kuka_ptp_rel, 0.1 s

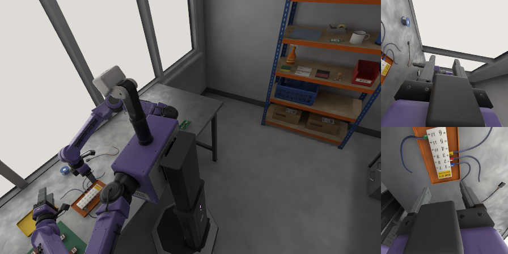R joints 114 -8 66 79 -35 -83 23, 429 130 147, 0 0 -100, 98 -20 0, 76. L joints 84 114 80 132 27 -31 -23, 452 309 272, 75 -67 0, 0 0 100, 45. Torso joints 753. Base. Camera -405 478 1074, 31 -65 -69, -93 -34 -10

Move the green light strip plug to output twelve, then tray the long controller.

END
